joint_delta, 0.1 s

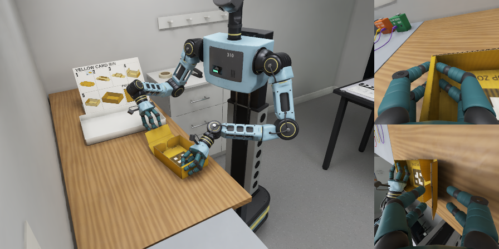R joints 6 27 1 108 70 -97 116, 432 -183 92, 8 67 -73, -8 -73 -68, 38, tips 19 -28 131, 19 26 131, -19 27 131, -19 -28 131. L joints 9 28 -52 109 -36 -63 149, 511 116 35, 90 6 -44, -4 -97 -23, 4, tips 18 5 127, 19 -15 130, -19 -9 129, -19 10 128. Torso joints 730. Base. Camera 1099 745 753, -60 -62 -50, -70 71 -4

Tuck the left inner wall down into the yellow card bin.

R467513538435528517409502i500502500m500500500r500501500 L498495494487472504515496t499493496i501532480m500520489r500473483 B500500500
